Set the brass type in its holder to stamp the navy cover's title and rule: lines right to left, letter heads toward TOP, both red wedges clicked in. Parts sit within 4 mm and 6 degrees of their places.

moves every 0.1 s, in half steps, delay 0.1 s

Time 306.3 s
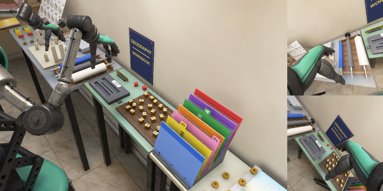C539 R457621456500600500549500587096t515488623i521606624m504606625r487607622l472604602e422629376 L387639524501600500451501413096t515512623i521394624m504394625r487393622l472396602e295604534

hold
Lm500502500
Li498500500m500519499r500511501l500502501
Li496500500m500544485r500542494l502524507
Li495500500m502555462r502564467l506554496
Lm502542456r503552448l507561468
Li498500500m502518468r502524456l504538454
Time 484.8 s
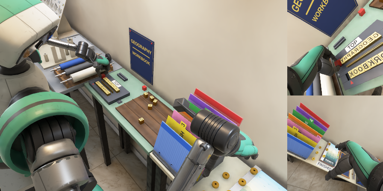C539 R549621334500600501582500557096t515488623i521606624m504606625r487607622l472604602e482629277 L445682517489598514420499441006t515468624i516438626m507455563r490457556l478458551e349607491

L502508496
L500506498
L500508500
L500510500
L500512500
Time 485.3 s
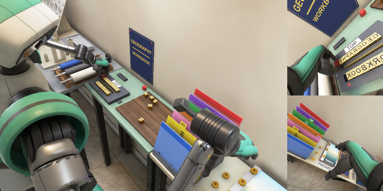C539 R549621334500600501582500557096t515488623i521606624m504606625r487607622l472604602e482629277 L445684517493599516421504439006t515468624i516438626m507455563r490457556l478458551e349608490

L500510500
L500506500
hold
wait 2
Lt501494498i500506498
Lt500499500i500500501
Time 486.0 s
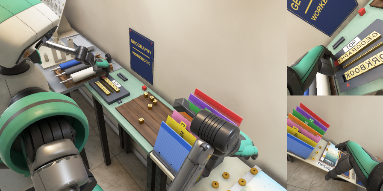C539 R549621334500600501582500557096t515488623i521606624m504606625r487607622l472604602e482629277 L445686516493599515421504439006t515468624i516438626m507455563r490457556l478458551e349608491

Lt500501500i500499500
Lt500502500i500499500
Lt500502500i500498499
Lt500503500i500497500
Lt500505500i500497500
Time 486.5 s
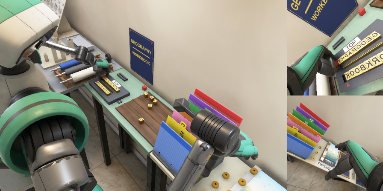C539 R549621334500600501582500557096t515488623i521606624m504606625r487607622l472604602e482629277 L445686516493599516421504439009t515469624i515436626m507455563r490457556l478458551e349608491

Lt501505500
hold
Lt501504501
L498498500496500498500t501504501
L498490502488502495500
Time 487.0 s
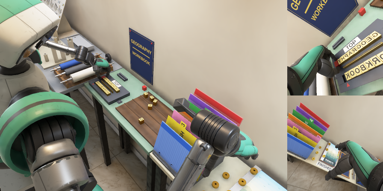C539 R549621334500600501582500557096t515488623i521606624m504606625r487607622l472604602e482629277 L445686517493599515421504439014t515473624i515433626m507455563r490457556l478458551e349608491

L498482506479502491500
L499476508477502490500t500499500m500501503r500501502l500501502
L500480506481502491500m500501506r500503503l500501503
Lr500502506l501502506
Lm499499505r500501504l500501504
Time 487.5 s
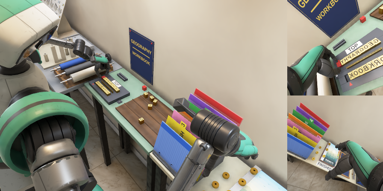C539 R549621334500600501582500557096t515488623i521606624m504606625r487607622l472604602e482629277 L445682517499600500420500441015t515475624i515433626m507456567r490459559l478459553e347605489

Lt500499500m499499504r500500503
Lt499495500i500506500m499500506r500500505l501501504
Lm500501504
Lt500495500i500506500
Lt500496500i500507500
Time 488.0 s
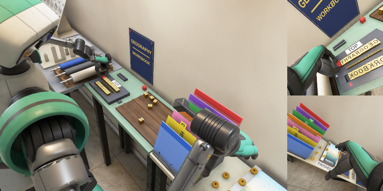C539 R549621334500600501582500557096t515488623i521606624m504606625r487607622l472604602e482629277 L445682517500600500420500441008t515470624i515438626m506456574r490460566l479461560e347604489

Lt500496500i500507500
Lt500496500i501507500
Lt500495500i501507499
Lt500495500
Lt500495500
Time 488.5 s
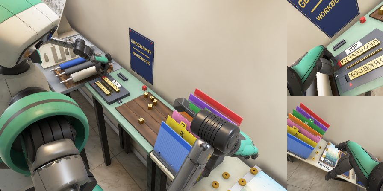C539 R549621334500600501582500557096t515488623i521606624m504606625r487607622l472604602e482629277 L445682517500600500420500441000t515465624i516446626m506456574r490460566l479461560e347604489

Lt500495500
L500502500t500495500
L500506500t500495498i501505498r500500499l500500499
L498512500t500495498i501506498m500500497r500500497l500500498
L498518502l500500497
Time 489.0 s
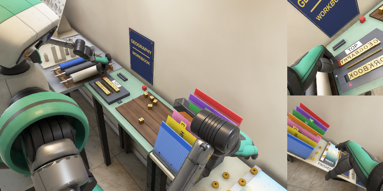C539 R549621334500600501582500557096t515488623i521606624m504606625r487607622l472604602e482629277 L445682517500600500420500441000t515460625i517449625m506456574r490460566l479461559e347605490

L496526502t501491497i502509497m500500497r500500497
L494532504t501487496i502512496m500500497r500500497l501500497
L494534504m500500497r500500497
L496534504m500500497r500500497l501499498
L498528504t501490497i501508497m500500497r500500497l500499498
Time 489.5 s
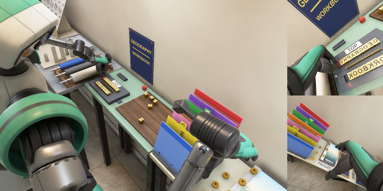C539 R548621333500600501582499557096t515488623i521606624m504606625r487607622l472604602e482629277 L445683517501600500419501441000t515460624i517451625m506456569r491460561l479461555e347605490

L496518504t501491498i501506498m500500497r500499498
L496506502t501493498i501504498m500500499r499498499l500499499
L498496502t500494499i500502500m500500502r499499502l500500501
L500488500t500496499i500501500m500500503
L500484500t500501499i499496500m500500505r500500503l500501503
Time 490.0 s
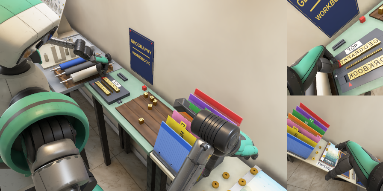C539 R549621334500600500582500557096t515488623i521606624m504606625r487607622l472604602e482629277 L445683517499600499420499441000t515460625i517449626m506456567r490459560l479460554e347605490

L500484500t501507499i499491500m500500506r500499503l500501504
Lt501509500i499490500m500500505r500499503l500501504
Lm500500502r500500502
Lm500500501r500500502
Lr500501501
